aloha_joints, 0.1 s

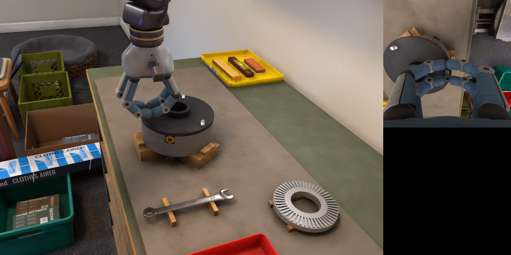R joints -23 15 109 0 56 -157, 754 192 122, -1 0 -100, -100 -1 1, 0, tips 18 -7 130, 18 6 130, -18 11 131, -18 -12 131. Torso joints 293. Base. Camera 617 -377 483, 31 77 -56, 94 -35 4
[-0.410, 0.261, 1.911, 0.006, 0.975, -2.746, 0.00, 0.018, -0.007, 0.130, 0.018, 0.006, 0.130, -0.018, 0.011, 0.131, -0.018, -0.012, 0.131, 0.293, 0.000, 0.000, 0.000]

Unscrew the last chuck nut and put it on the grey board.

[-0.440, 0.264, 1.910, 0.006, 0.972, -2.690, 0.00, 0.018, -0.006, 0.129, 0.018, 0.004, 0.128, -0.018, 0.007, 0.129, -0.018, -0.007, 0.128, 0.293, 0.000, 0.000, 0.000]
